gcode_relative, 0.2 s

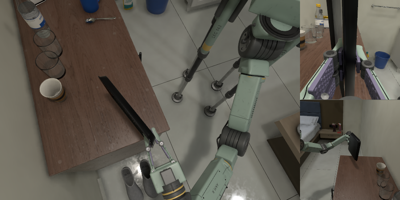R 665 -222 147, -69 -72 2, -72 69 8, 14. Camera 758 -217 694, -33 -9 -94, -40 92 6

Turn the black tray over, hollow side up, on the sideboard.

G91 G1 X-2.7 Y3.0 Z-6.4 A-6.6 B-12.6 C1.9 S0.0
